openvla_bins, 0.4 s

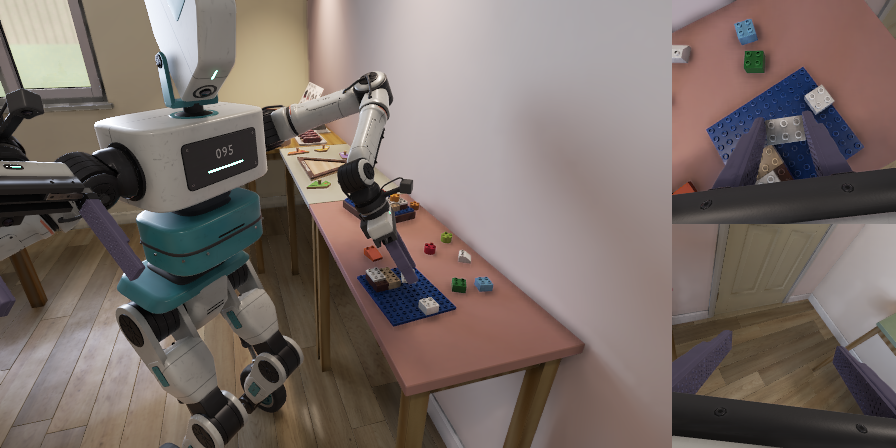R -279 61 409, 66 72 -19, -38 11 -92, 128. L 169 106 871, 50 80 34, -9 44 -89, 47. Base. Camera 554, 0 -90 -44

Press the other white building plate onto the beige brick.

128 128 128 128 128 128 255 114 119 147 127 82 104 66 128 128 128
